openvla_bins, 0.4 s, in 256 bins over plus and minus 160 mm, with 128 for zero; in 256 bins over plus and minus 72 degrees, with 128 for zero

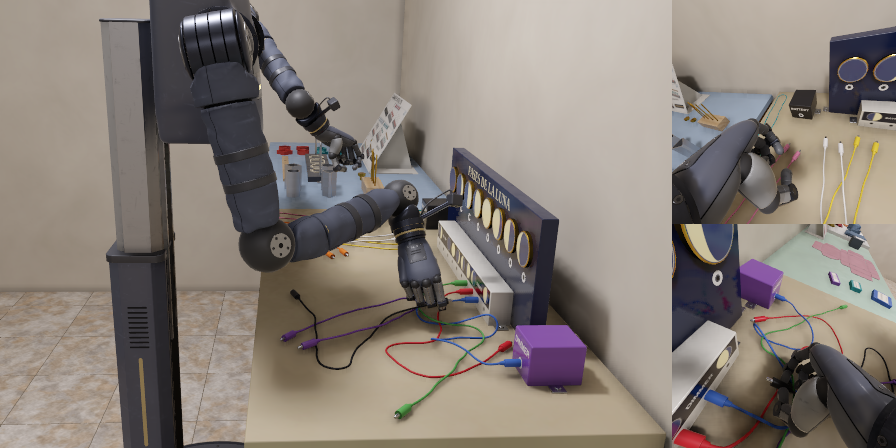R 196 159 1302, 28 86 42, 3 43 -90, 0, tips 17 35 106, 21 56 108, 6 44 67, -9 40 59, -21 40 54. L 36 -134 1772, 21 98 4, -72 19 -67, 12, tips 17 -28 106, 18 -66 108, 6 -43 74, -10 -40 66, -21 -39 60. Base. Camera 558, 2 -96 -30

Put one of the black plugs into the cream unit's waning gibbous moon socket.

136 132 130 129 127 128 0 128 126 130 128 130 129 128 128 126 128 129 126 128 129 126 128 128 128 128 128 128 32 128 128 128 128 128 128 128 128 128 128 128 128 128 128 128 128 128 128
